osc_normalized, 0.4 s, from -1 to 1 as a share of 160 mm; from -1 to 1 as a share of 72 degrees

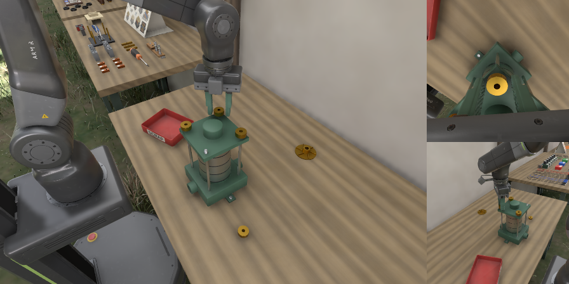R 471 -127 218, 0 0 -100, 75 -66 0, 37. Camera 206 -574 604, 34 63 -70, 86 -51 -4

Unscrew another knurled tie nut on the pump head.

[-0.004, 0.004, 0.000, -0.001, 0.000, -0.717, 0.33]
